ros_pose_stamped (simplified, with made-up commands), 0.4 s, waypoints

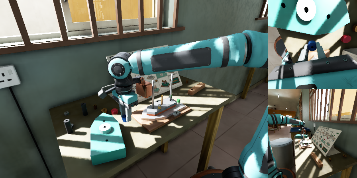R 379 410 68, 0 0 -100, 97 24 0, 27. Camera -101 584 448, 82 -37 -44, -43 -90 -5
pose: {position: {x: 0.3791, y: 0.4099, z: 0.0675}, orientation: {x: 0.616, y: 0.788, z: 0.000, w: 0.001}}
gripper: {position: 0.0267}

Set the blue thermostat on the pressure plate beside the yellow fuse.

pose: {position: {x: 0.4352, y: 0.3915, z: 0.1521}, orientation: {x: 0.559, y: 0.829, z: 0.000, w: 0.000}}
gripper: {position: 0.0220}
